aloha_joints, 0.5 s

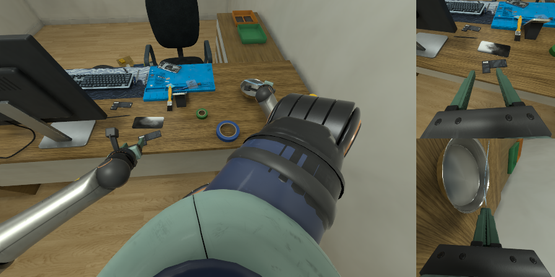R joints -21 25 42 97 -15 -51 147, 256 -731 78, 24 -85 -46, 10 -45 89, 0. L joints 69 17 -99 109 18 -68 -99, 465 -60 121, 67 -35 -66, -46 -89 0, 49. Torso joints 345. Camera 84 -51 598, 33 -38 -86, -76 -65 0
[1.210, 0.303, -1.732, 1.900, 0.306, -1.185, -1.733, 0.61, -0.362, 0.434, 0.737, 1.687, -0.269, -0.893, 2.568, 0.00, 0.345]

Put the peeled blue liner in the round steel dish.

[1.221, 0.312, -1.725, 1.934, 0.319, -1.213, -1.732, 0.61, -0.345, 0.412, 0.743, 1.674, -0.286, -0.873, 2.555, 0.20, 0.345]
